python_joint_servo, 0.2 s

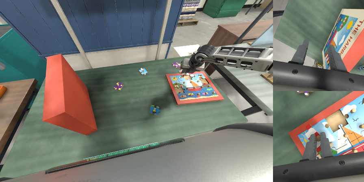R joints 74 69 -97 93 -120 54 61, 496 -427 101, 38 -16 -91, -40 -92 0, 10. L joints 111 72 -94 97 -82 106 48, 410 399 347, 0 0 -100, 38 -92 0, 44. Torso joints 483. Base. Head -11 56. Camera 110 -14 543, 55 -11 -83, -19 -98 0
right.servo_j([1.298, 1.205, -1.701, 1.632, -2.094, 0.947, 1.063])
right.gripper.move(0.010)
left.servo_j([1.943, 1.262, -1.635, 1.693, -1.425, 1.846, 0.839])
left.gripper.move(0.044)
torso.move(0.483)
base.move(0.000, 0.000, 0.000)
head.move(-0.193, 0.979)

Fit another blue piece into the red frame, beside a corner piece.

right.servo_j([1.263, 1.302, -1.690, 1.565, -2.027, 0.868, 0.951])
right.gripper.move(0.000)
head.move(-0.190, 0.978)
